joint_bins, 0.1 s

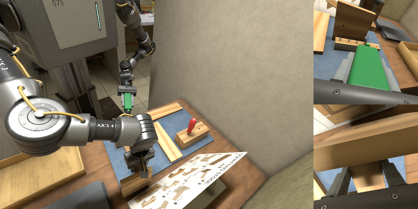R joints 69 12 -98 69 -71 -14 -9, 529 -120 94, -3 1 -100, -43 -90 0, 55. L joints -2 44 -90 119 44 -7 -160, 253 96 134, 68 -66 -32, -64 -75 17, 42. Torso joints 914. Base. Camera 712 -336 723, -38 63 -68, 81 58 9

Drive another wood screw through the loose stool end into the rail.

128 128 128 128 128 128 128 104 123 123 127 113 142 146 129 75 128 128 128 128
